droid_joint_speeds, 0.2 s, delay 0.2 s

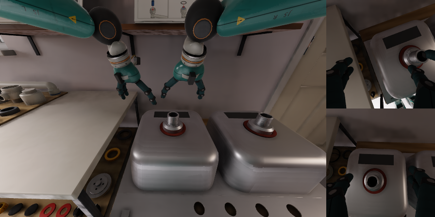R joints 88 42 -80 93 -125 69 -17, 587 -73 108, 49 3 -87, 7 -100 0, 125, tips 0 -72 145, 12 70 147, -12 70 146. L joints 88 46 -83 85 -106 58 -52, 595 99 90, 34 -15 -93, -43 -90 -1, 124, tips 0 71 145, 12 -70 146, -12 -70 147. Torso joints 472. Base. Head 0 30. Camera 198 0 269, 87 0 -50, 0 -100 0

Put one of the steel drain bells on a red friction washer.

[0.00, -0.01, 0.00, -0.02, 0.01, -0.01, -0.01, 0.01, 0.000, 0.000, 0.000, 0.000, 0.000, 0.000, 0.000, 0.000, 0.000, 0.00, -0.01, 0.00, -0.02, 0.01, 0.00, -0.02, 0.02, 0.000, 0.000, 0.000, 0.000, 0.000, 0.000, 0.000, 0.000, 0.000, 0.000, 0.000, 0.137, 0.01, 0.00, 0.00]
